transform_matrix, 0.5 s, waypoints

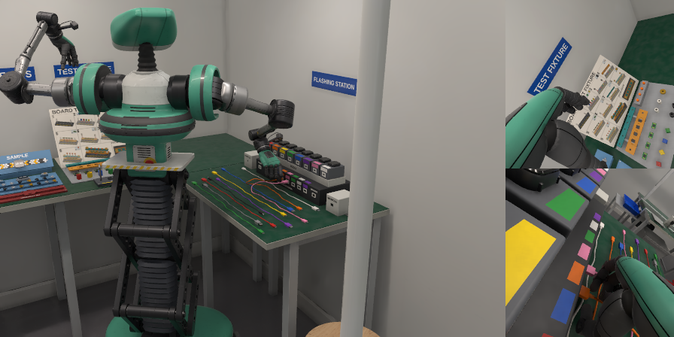R 347 -424 30, -3 -9 -100, -83 -56 7, 11, tips 18 29 107, 18 64 107, 7 44 73, -10 41 64, -21 38 58. L 371 469 509, 0 0 -100, -100 0 0, 96, tips 15 12 123, 21 -106 124, 4 -106 125, -13 -107 122, -28 -104 102. Base. Camera -1637 -568 763, 94 12 -32, 12 -99 0
right matrix: 0.562 -0.826 -0.027 0.347 -0.825 -0.558 -0.093 -0.424 0.062 0.074 -0.995 0.030; gripper: 0.011; thumb: 0.018 0.029 0.107; index: 0.018 0.064 0.107; middle: 0.007 0.044 0.073; ring: -0.010 0.041 0.064; little: -0.021 0.038 0.058
left matrix: 0.000 -1.000 -0.002 0.371 -1.000 0.000 -0.002 0.469 0.002 0.002 -1.000 0.509; gripper: 0.096; thumb: 0.015 0.012 0.123; index: 0.021 -0.106 0.124; middle: 0.004 -0.106 0.125; ring: -0.013 -0.107 0.122; little: -0.028 -0.104 0.102
base: 0.000 0.000 0.000

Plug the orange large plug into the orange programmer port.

right matrix: 0.563 -0.826 -0.026 0.345 -0.824 -0.559 -0.091 -0.426 0.060 0.073 -0.996 0.029; gripper: 0.010; thumb: 0.018 0.029 0.106; index: 0.017 0.065 0.108; middle: 0.006 0.044 0.074; ring: -0.010 0.040 0.066; little: -0.021 0.039 0.059
left matrix: 0.000 -1.000 -0.002 0.371 -1.000 0.000 -0.001 0.467 0.001 0.002 -1.000 0.510
base: 0.000 0.000 -0.001
